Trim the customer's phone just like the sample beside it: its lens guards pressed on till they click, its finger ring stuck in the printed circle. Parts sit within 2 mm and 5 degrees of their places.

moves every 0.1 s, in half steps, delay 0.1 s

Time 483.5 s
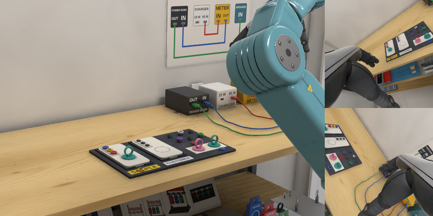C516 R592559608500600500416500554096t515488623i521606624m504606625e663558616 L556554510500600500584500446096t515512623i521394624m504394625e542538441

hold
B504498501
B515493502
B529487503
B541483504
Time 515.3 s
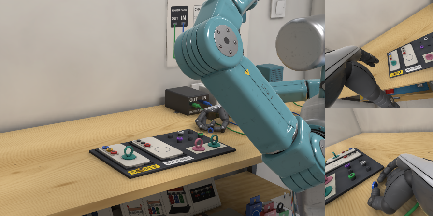C516 R543632633478552417403500526008t518529607i518562608m506544567e648601655 L535554538500600500585500448096t515512623i521394624m504394625e523538468

Rm500501505
Ri500501500m500501506
hold
Rm500500505
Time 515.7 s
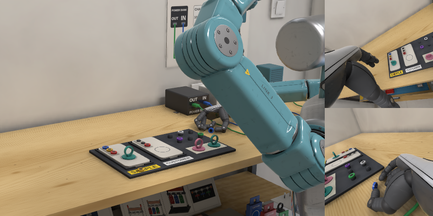C516 R543632633477552417404500526013t517527607i517567608m506544572e648600655 L535554538500600500585500448096t515512623i521394624m504394625e523538468

R499500498503500500500m500500505
R499496498510500497500
R499492496521500493500
R499488496529500491500m500500499
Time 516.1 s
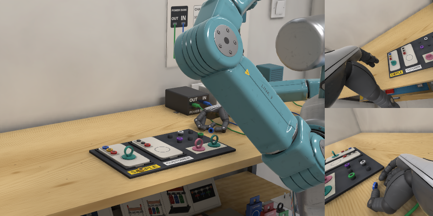C516 R543632633478555419404500526013t517527607i517567608m506543578e648600655 L535554538500600500585500448096t515512623i521394624m504394625e523538468

R500486497535500489500m500500497
R500486497538500489500m500500497
R499486496538498489500
R497484497538498489500m500500499
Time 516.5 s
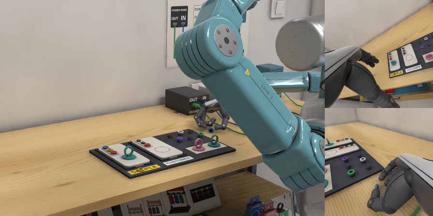C516 R544630633482574435404500527013t517527607i517567608m506544575e648595655 L535554538500600500585500448096t515512623i521394624m504394625e523538468

R497484497538500489500
R499486496539500491500
R499486496539500491500
R499486496538500489500e477472501
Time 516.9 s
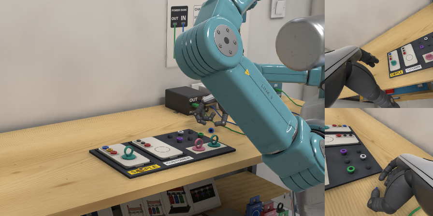C516 R543628633489590458403500526013t517527607i517567608m506544575e645591656 L535554538500600500585500448096t515512623i521394624m504394625e523538468

R499488496538500489500t500505499i500496500e474472500
R499488496538500489500t501505499i501495500e470472499
R499490496534500490500
R499492496528500493500i500495500
